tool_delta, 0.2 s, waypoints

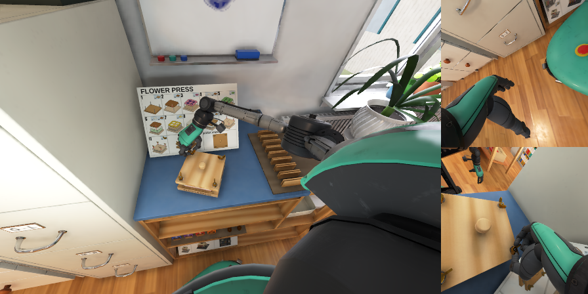R -106 504 450, 0 100 6, -82 4 -56, 6, tips 12 31 107, 18 61 108, 6 43 75, -10 40 66, -21 39 60. L -328 910 -266, 2 92 -39, 52 -34 -78, 96, tips 15 12 123, 21 -106 124, 4 -106 125, -13 -107 122, -28 -104 102. Base. Head -33 43. Camera 1367, 2 72 70, 100 -3 0

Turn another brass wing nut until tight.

R501502500500500475497t517504497i498503499m499500499r500500499l500500500 L500500500t500500500 B500500500
